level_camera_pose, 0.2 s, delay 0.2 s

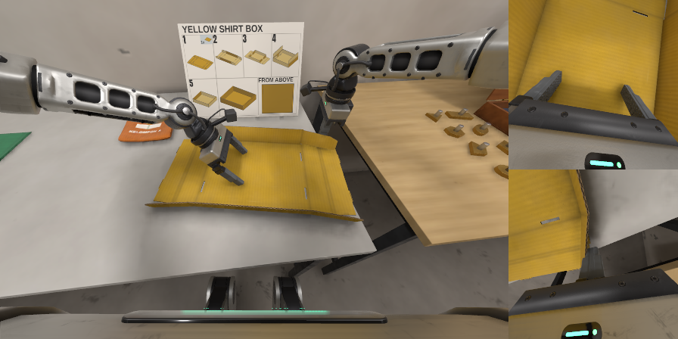R 220 357 430, 0 100 0, 8 0 100, 0. L -39 383 323, 61 79 -3, -6 0 -100, 110. Base. Head 0 52. Camera 401, 0 78 62, 100 0 0
R555589358500600500508500600000 L490596331561579497494500400110 B500500500 E500500

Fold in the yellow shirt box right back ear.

R547587348500600499508501600000 L490598331560580497496500400110
